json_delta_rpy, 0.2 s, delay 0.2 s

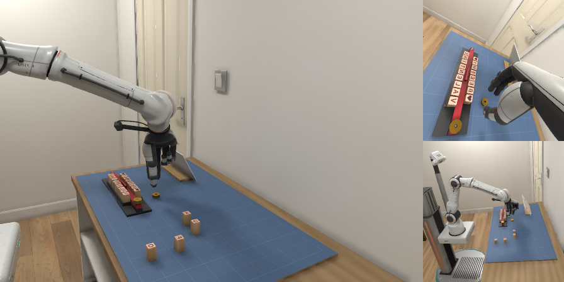R 597 92 91, 1 -1 -100, 27 96 -1, 44, tips 21 34 177, 34 99 178, 9 99 178, -14 57 94, -30 55 84. Base. Camera 344 -891 489, 41 87 -26, 91 -42 3

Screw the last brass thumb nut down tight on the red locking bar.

{"arm": {"position": {"x": 3.1, "y": 2.3, "z": -9.9}, "rotation": {"roll": -0.2, "pitch": -0.2, "yaw": 8.9}}}
